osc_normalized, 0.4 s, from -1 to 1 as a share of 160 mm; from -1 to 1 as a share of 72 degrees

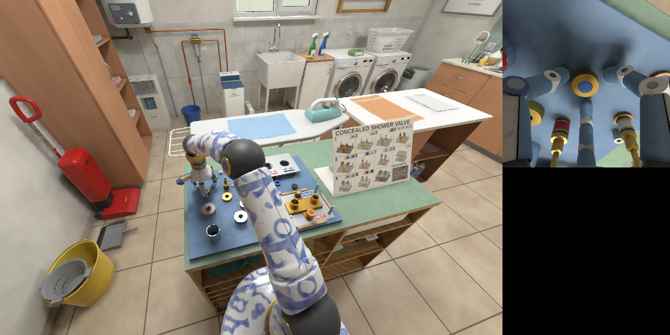R 599 191 35, 0 -1 -100, 100 -9 0, 46, tips 0 -31 146, 27 16 146, -27 16 146. Base. Camera 20 130 686, 71 -18 -68, -25 -97 0

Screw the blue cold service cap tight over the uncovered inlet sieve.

[0.000, 0.001, -0.004, 0.000, 0.000, 0.000, 0.67, 0.000, 0.075, 0.003, -0.066, -0.042, 0.000, 0.069, -0.041, 0.000, 0.000, 0.000, 0.000]
